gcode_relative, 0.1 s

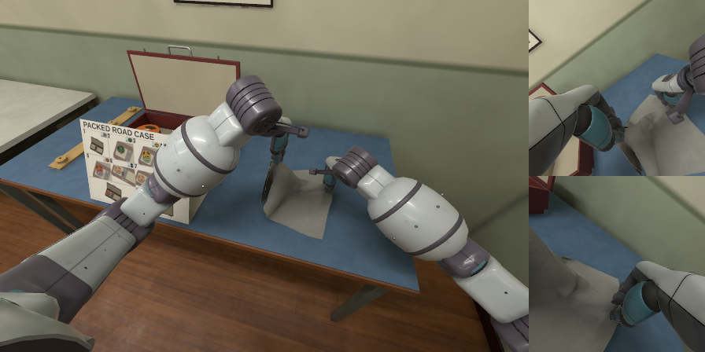R 722 -83 66, 3 -1 -100, 100 4 3, 0, tips 21 45 154, 30 63 155, 5 60 154. L 643 99 240, 2 0 -100, -100 7 -2, 0, tips 24 -48 153, 31 -59 154, 11 -62 155. Base. Head 15 48. Camera 183 20 659, 65 17 -74, 25 -97 0

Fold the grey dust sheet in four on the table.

T1 G91 G1 X-0.2 Y0.0 Z1.4 A0.0 B0.0 C0.0 S0.2
